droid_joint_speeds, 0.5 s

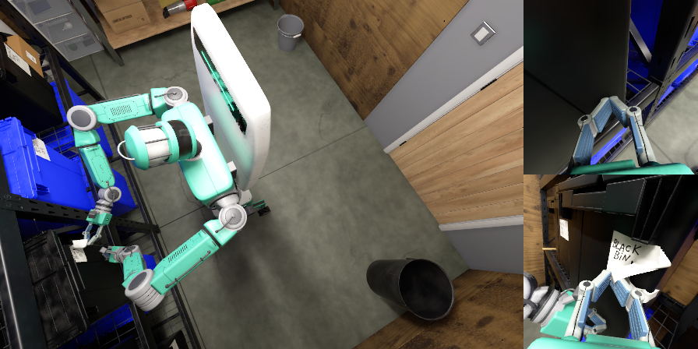R joints 99 14 54 96 140 -43 -35, 620 79 1062, 66 76 -1, 76 -66 1, 2. L joints 100 17 34 91 162 -32 -37, 666 108 879, 74 -44 -50, -51 -86 0, 0. Torso joints 367. Base. Camera 2 416 2130, -16 -25 -96, -89 46 4

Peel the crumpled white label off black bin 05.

[0.01, 0.01, -0.01, 0.05, 0.03, -0.04, -0.03, 1.00, 0.00, 0.00, 0.00, -0.01, 0.00, 0.01, 0.00, 1.00, 0.000, 0.000, 0.000, 0.000]
